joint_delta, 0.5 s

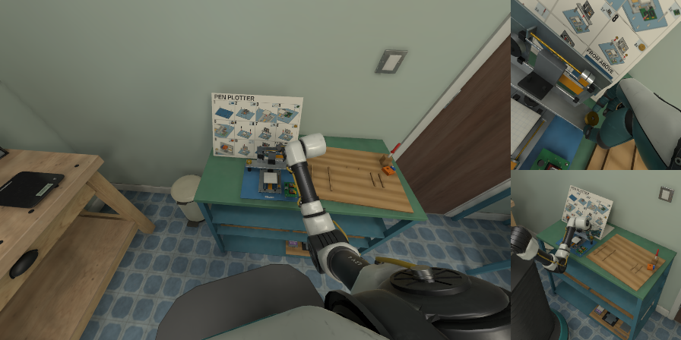R joints 23 12 95 2 -81 15, 550 -330 77, -1 0 -100, 96 -28 -1, 15, tips 16 27 124, 15 68 125, 6 46 81, -10 41 72, -21 39 64. Torso joints 358. Base. Head -15 48. Camera 82 -24 655, 62 -17 -76, -26 -97 1

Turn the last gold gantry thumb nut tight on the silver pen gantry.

R500500500500500500485t486512499i514490499m500500500r500500499l500500500 B500500500
